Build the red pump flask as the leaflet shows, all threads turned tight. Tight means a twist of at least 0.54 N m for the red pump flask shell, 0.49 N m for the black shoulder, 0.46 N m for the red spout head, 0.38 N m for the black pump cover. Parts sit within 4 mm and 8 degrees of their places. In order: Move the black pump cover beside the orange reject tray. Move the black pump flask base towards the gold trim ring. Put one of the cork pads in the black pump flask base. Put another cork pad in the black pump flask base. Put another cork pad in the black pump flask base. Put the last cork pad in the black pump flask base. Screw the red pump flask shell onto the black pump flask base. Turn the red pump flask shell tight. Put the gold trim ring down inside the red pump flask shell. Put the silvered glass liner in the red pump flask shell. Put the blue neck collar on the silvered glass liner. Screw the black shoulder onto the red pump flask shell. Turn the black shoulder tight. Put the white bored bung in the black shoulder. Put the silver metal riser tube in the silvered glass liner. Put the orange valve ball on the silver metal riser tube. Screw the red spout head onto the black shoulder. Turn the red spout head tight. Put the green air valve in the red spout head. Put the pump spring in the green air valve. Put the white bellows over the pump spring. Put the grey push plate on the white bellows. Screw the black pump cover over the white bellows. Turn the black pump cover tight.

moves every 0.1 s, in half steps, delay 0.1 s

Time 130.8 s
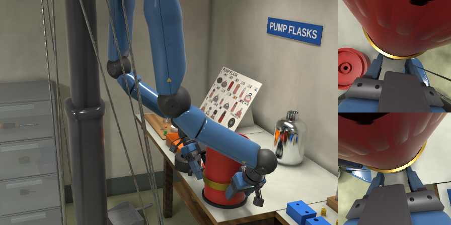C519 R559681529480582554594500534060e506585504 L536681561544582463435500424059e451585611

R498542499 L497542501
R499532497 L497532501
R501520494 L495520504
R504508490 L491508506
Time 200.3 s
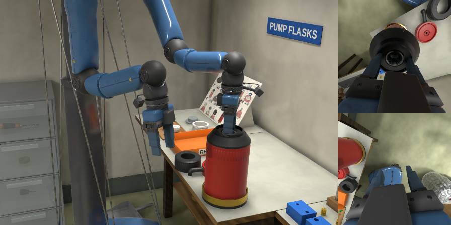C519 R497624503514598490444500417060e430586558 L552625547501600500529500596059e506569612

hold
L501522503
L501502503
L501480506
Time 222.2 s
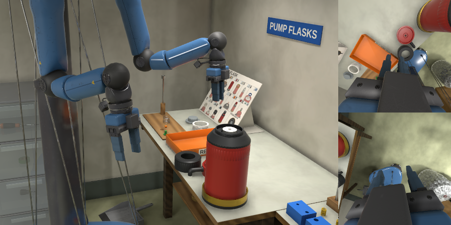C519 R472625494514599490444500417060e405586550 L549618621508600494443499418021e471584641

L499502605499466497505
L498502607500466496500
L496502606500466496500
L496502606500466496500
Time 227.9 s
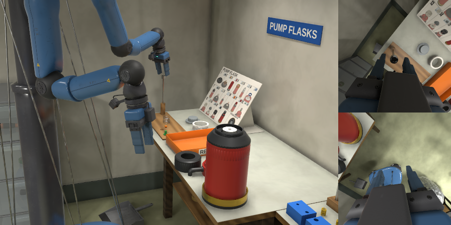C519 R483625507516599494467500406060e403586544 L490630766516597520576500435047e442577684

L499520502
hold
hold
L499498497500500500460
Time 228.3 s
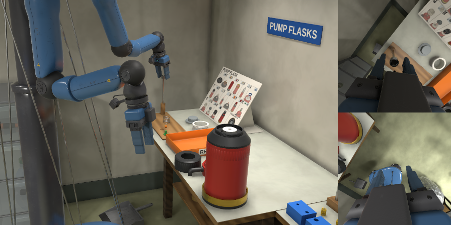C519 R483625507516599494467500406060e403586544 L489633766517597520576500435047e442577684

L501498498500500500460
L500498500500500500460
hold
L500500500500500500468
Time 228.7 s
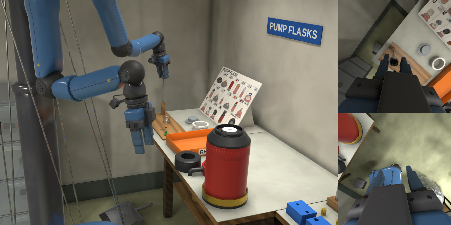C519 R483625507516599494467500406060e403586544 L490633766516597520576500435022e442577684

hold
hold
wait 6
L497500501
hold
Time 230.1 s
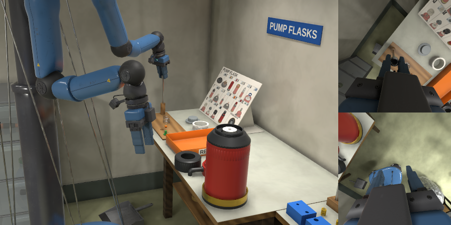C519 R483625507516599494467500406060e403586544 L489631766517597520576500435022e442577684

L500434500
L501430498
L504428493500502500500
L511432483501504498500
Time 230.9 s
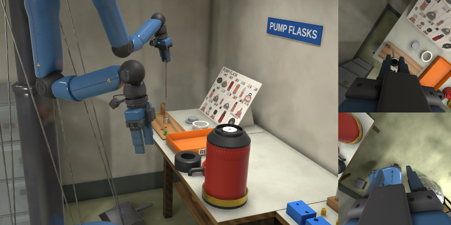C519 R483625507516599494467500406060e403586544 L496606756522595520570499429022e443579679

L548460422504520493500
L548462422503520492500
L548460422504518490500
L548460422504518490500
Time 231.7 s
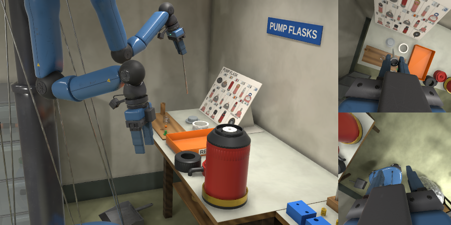C519 R483625507516599494467500406060e403586544 L517589721539590518547497412022e445582667

L547460423503518492500
L547460423503518492500
L548460422504520490500
L547460421504520490500
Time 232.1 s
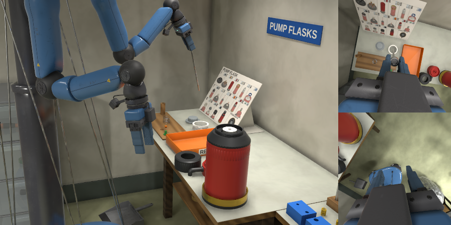C519 R483625507516599494467500406060e403586544 L529579701547587514532498405022e449581664

L547460421504520493500
L547460421504518493500
L548458419504518490500
L548460419504520490500
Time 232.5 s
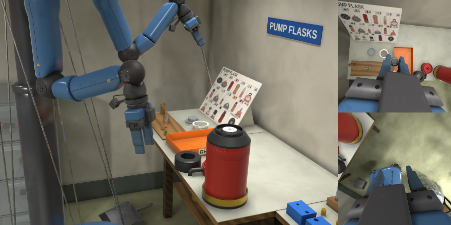C519 R483625507516599494467500406060e403586544 L538571686553584511520500402022e456579660

L547460421504520490500
L543460419503520492500
L538464415504520493500
L531468411505520491500
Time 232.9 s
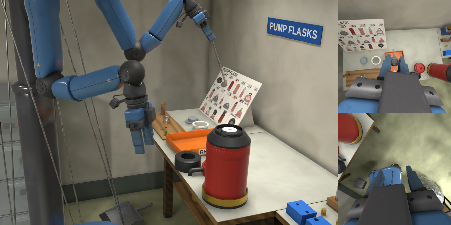C519 R483625507516599494467500406060e403586544 L549562666560580504503503400022e464576656

L522474408503520492500
L512478401500522496500
L498488400498522499500
L488494401498522499500
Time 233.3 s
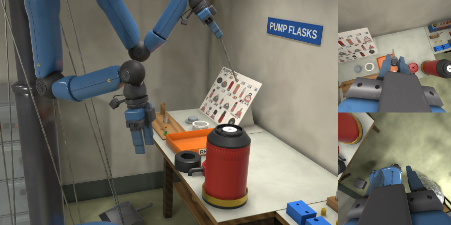C519 R483625507516599494467500406060e403586544 L552558647563578497489504401022e467575649

L484496401500522500500
L482498400499522502500
L481500401497522501500
L481500401497522501500
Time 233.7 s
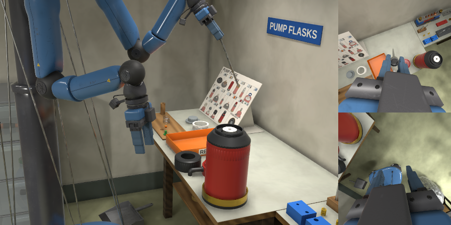C519 R483625507516599494467500406060e403586544 L549557625561578486473504404022e466575641

L482500400500520500500
L487502400500520500500
L493504401500520504500
L498506400502518508500
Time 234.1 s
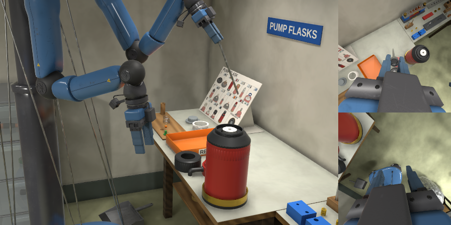C519 R483625507516599494467500406060e403586544 L546558603558578477459503409022e466574633

L504508402506514513500
L508510404508514517500
L511512406510512518500
L513512407510512518500
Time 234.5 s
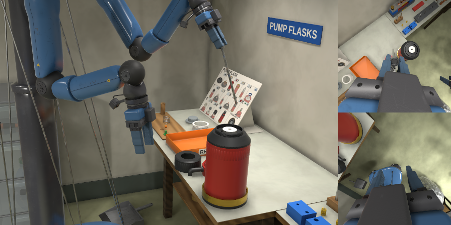C519 R483625507516599494467500406060e403586544 L547560582546585475449503414022e473566621

L516512406510512518500
L517512407510512518500
L516510409510512518500
L517510412510512518500
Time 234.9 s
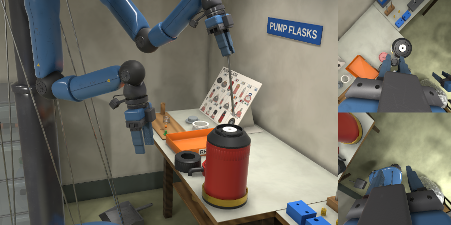C519 R483625507516599494467500406060e403586544 L551563561531593479441502419022e480553609

L514508424508510514500
L510506442505506510500
L506502471
L501500494499502502500
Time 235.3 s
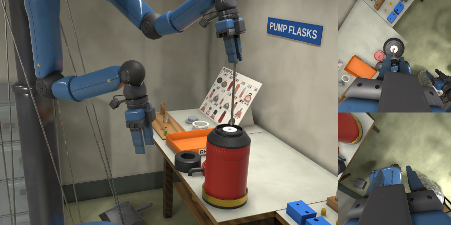C519 R483625507516599494467500406060e403586544 L554565546520597484436500423022e485541601

hold
L501498503500500500500
hold
hold
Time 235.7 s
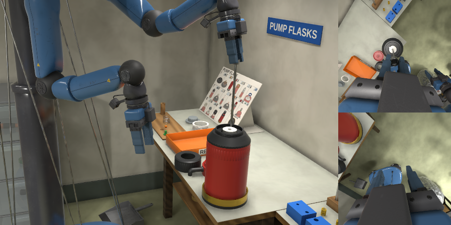C519 R483624507516599494467500406060e403586544 L554565546520597483435500424022e485541601

hold
hold
L496502502
L493504503
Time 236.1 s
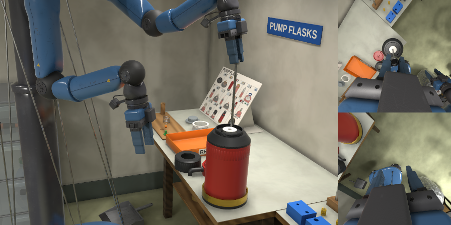C519 R483625507516599494467500406060e403586544 L554565545520597483435500424022e485541601

L493506503503500499500
L496508502
L497510501
L498508499
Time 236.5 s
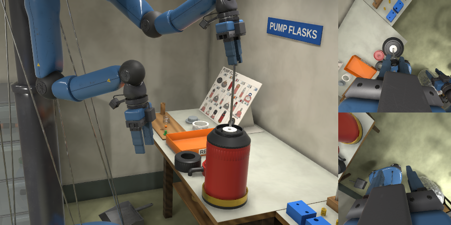C519 R483625507516599494467500406060e403586544 L553567546520597484435501424022e484542601

L500508500
L499510502
L499510502
L500508500
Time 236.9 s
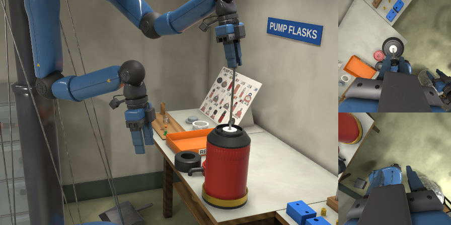C519 R483625507516599494467500406060e403586544 L553569546520597484435501424022e484543601

L500508500
L500508500
L500506500
L500504500
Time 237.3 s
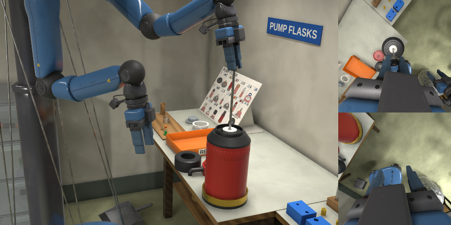C519 R483625507516599494467500406060e403586544 L553571546520597484435501424022e483544602

hold
hold
hold
hold
L499524502
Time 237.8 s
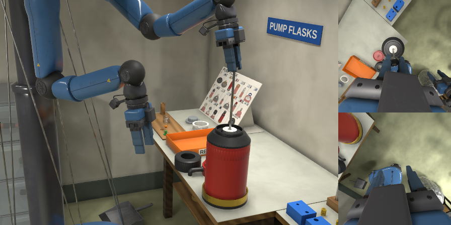C519 R483625507516599494467500406060e403586544 L553571546520597484435501424022e483544602

L499554502
L499576502
L500584500
L498586499
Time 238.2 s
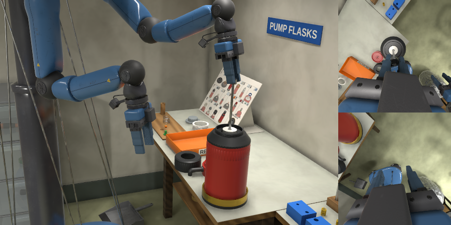C519 R483625507516599494467500406060e403586544 L553586546520597485435501424022e481549604

L498586499
L499586502
L499586502
L500584500
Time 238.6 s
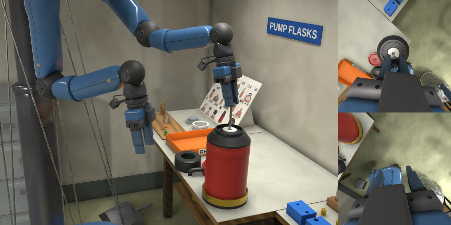C519 R483625507516599494467500406060e403586544 L553608546520597485435501424022e479552605

L498578499
L498558499
L499538502
L500524500
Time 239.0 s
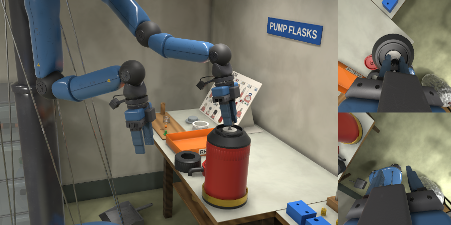C519 R483625507516599494467500406060e403586544 L552619546520597484435501424022e479551605

L500516500
L500508500
hold
hold
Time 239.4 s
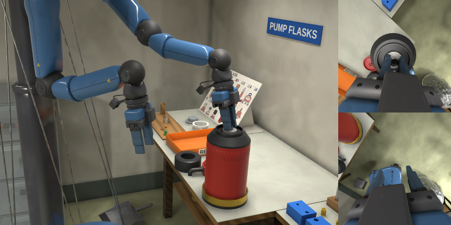C519 R483625507516599494467500406060e403586544 L553622546520597484435501424022e480550605

L500500500500500500512
hold
hold
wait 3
L497494501
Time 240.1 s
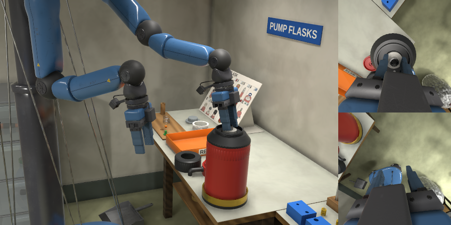C519 R483625507516599494467500406060e403586544 L553622546520597484435501424034e480550605

L499474502
L499456506
L490458527500496500500
L481472554501492503500
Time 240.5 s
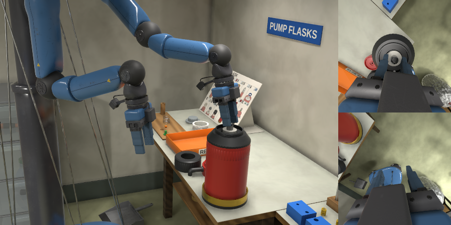C519 R483625507516599494467500406060e403586544 L552615547520597484436501423034e477555607

L472492579502488504500
L469508596502486504500
L465516603501486506500
L465516603501484506500
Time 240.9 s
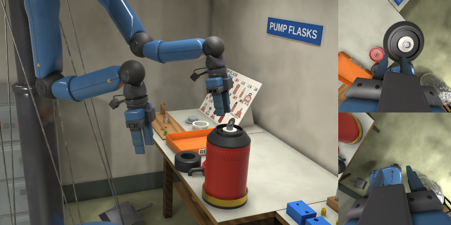C519 R483625507516599494467500406060e403586544 L546614565519597487443500418034e468568619

L465518603504484505500
L466518601504486505500
L466516601504486505500
L466516601502484504500
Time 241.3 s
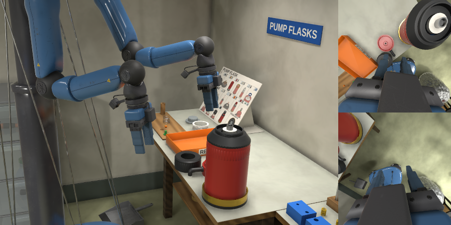C519 R483625507516599494467500406060e403586544 L538618587517598490452500412034e458577631

L466516601502482504500
L465516603501480506500
L466514601501476506500
L465514598502474504503
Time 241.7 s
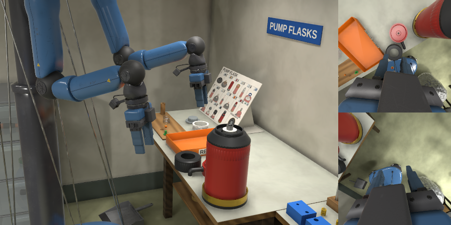C519 R483625507516599494467500406060e403586544 L530621612514599494468499405034e448582641

L465514598502474504500
L466516601501474506500
L466516601501474506500
L465514598501474506500
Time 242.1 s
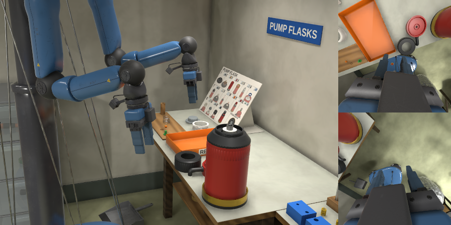C519 R483625507516599494467500406060e403586544 L522625634512599497487499401037e438585648

L465514598504474505500
L467514599504472505500
L467514599501472506500
L465514598500470504500
